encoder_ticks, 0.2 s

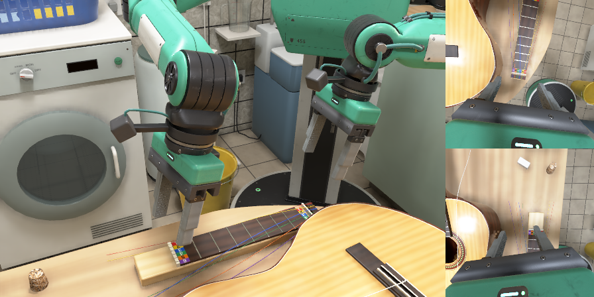R joints 91 14 -93 52 -102 84 -103, 816 -151 144, 21 -16 -96, -61 -79 0, 60. L joints 87 29 -87 104 81 -78 25, 589 37 143, 17 -20 -96, -77 -64 0, 80. Torso joints 551. Camera 1240 54 566, -80 -25 -54, -30 96 0
3086,2210,985,2643,883,3006,875,60,3043,2383,1053,3228,2975,1163,2329,80,551

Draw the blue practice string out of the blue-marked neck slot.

done
